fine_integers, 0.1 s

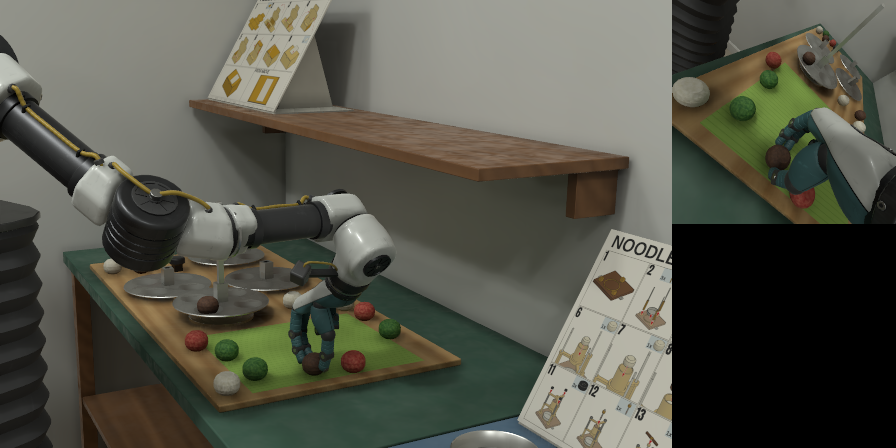R 361 -503 38, -1 0 -100, 26 96 0, 31, tips 15 21 124, 24 67 126, 7 67 125, -10 40 63, -21 40 57. Base. Camera -646 -1321 540, 77 60 -22, 61 -79 1
36125,-50297,3803,-4161,-31064,16,3126,1497,2058,12450,2352,6650,12569,660,6719,12500,-962,4050,6301,-2105,3960,5718,0,0,0

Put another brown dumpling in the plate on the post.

36257,-50143,5910,-4163,-31071,20,1626,1585,2681,12377,2293,6307,12495,658,6576,12461,-965,4055,6080,-2061,3956,5600,0,-7,1
